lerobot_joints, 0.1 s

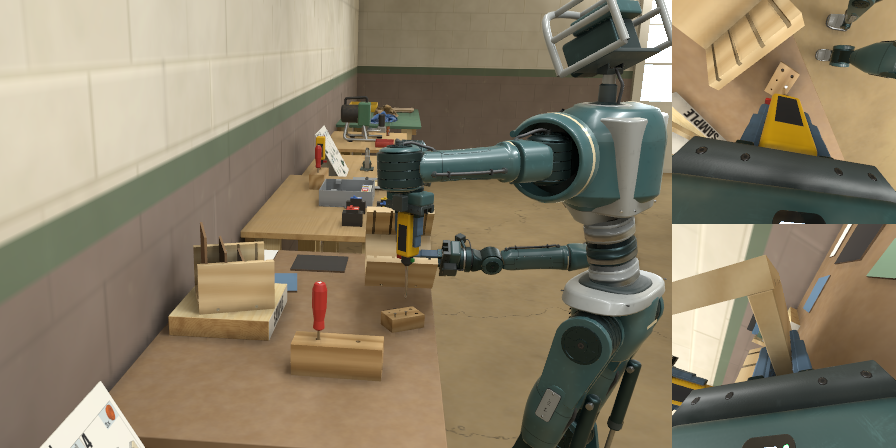R joints 5 9 -38 88 -3 6 -116, 492 42 112, 78 63 2, 41 -48 -78, 18. L joints 87 60 -92 122 -94 87 -33, 380 230 223, 0 0 -100, -100 9 0, 42. Torso joints 483. Base. Camera -550 1544 680, 64 -72 -25, -75 -67 1
{"right_j1.pos": 4.6, "right_j2.pos": 9.2, "right_j3.pos": -38.4, "right_j4.pos": 87.6, "right_j5.pos": -3.1, "right_j6.pos": 5.7, "right_j7.pos": -115.9, "right_grip.pos": 16, "left_j1.pos": 86.9, "left_j2.pos": 59.6, "left_j3.pos": -91.7, "left_j4.pos": 122.0, "left_j5.pos": -93.5, "left_j6.pos": 87.3, "left_j7.pos": -32.6, "left_grip.pos": 38, "t1.pos": 482.7, "forward.pos": 0.0, "left.pos": 0.0, "turn_left.pos": 0.0}

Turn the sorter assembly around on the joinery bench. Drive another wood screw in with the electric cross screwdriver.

{"right_j1.pos": 3.8, "right_j2.pos": 8.2, "right_j3.pos": -38.5, "right_j4.pos": 87.7, "right_j5.pos": 3.4, "right_j6.pos": 6.1, "right_j7.pos": -107.8, "right_grip.pos": 0, "left_j1.pos": 85.0, "left_j2.pos": 61.3, "left_j3.pos": -92.7, "left_j4.pos": 122.9, "left_j5.pos": -95.8, "left_j6.pos": 85.6, "left_j7.pos": -33.3, "left_grip.pos": 29, "t1.pos": 483.2, "forward.pos": -0.2, "left.pos": 0.1, "turn_left.pos": 0.0}
